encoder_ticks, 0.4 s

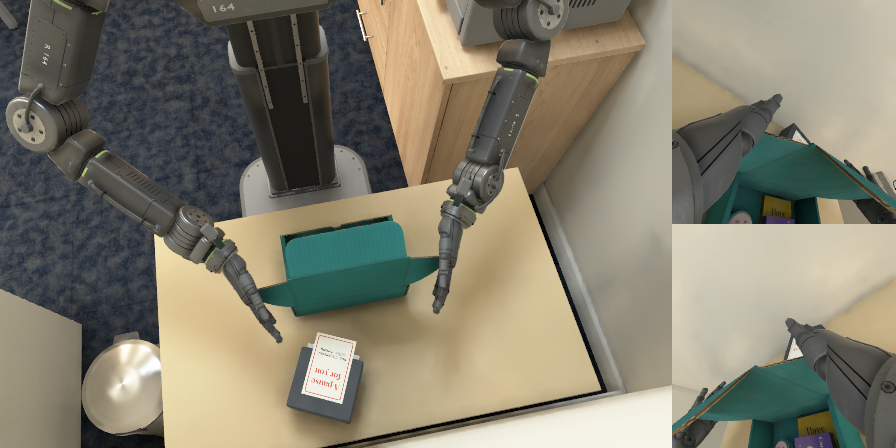R joints 22 40 -63 92 80 6 60, 488 -47 187, 15 98 -13, 94 -18 -29, 25, tips 47 87 62, 22 120 81, 3 129 86, -15 122 82, -33 101 74. L joints 15 51 -54 88 11 15 132, 488 167 186, 18 -97 -14, -94 -21 28, 25, tips 47 -87 62, 22 -121 81, 3 -128 85, -14 -122 82, -34 -103 71. Torso joints 880. Base. Camera 753 21 1051, -39 4 -92, 17 98 -3
2294,2505,1326,3089,2956,2116,2731,25,47,87,62,22,120,81,3,129,86,-15,122,82,-33,101,74,2218,2634,1436,3055,2168,2218,3552,25,47,-87,62,22,-121,81,3,-128,85,-14,-122,82,-34,-103,71,880,0,0,2048

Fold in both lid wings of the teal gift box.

2106,2397,1570,3132,2881,1969,2628,25,47,87,63,22,120,81,3,129,86,-15,122,82,-33,103,72,2149,2618,1485,3112,2171,2178,3505,24,48,-87,62,22,-121,81,4,-128,86,-15,-122,82,-34,-103,71,880,0,0,2048
